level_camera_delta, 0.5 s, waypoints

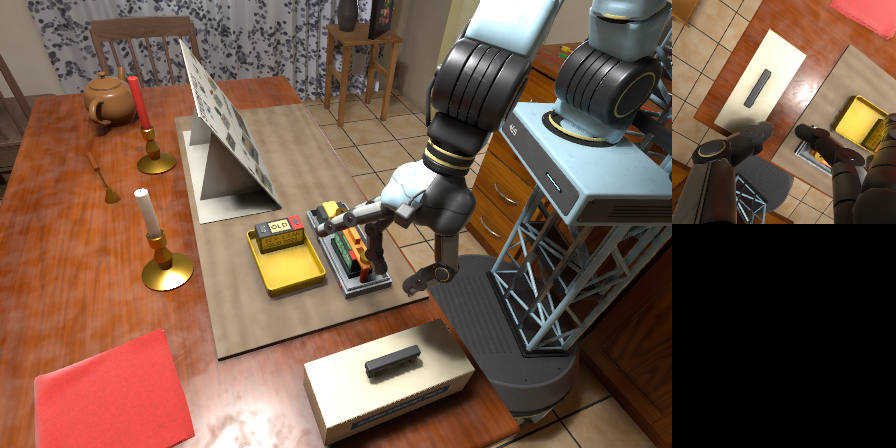R 122 446 380, -18 97 -17, -79 -4 62, 29, tips 0 -28 176, 30 125 157, 0 25 178, -30 124 157. Camera 648, 5 68 73, 100 -7 0

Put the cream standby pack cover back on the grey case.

R512494436492538510501t500500500i500499500m500500501r500501499
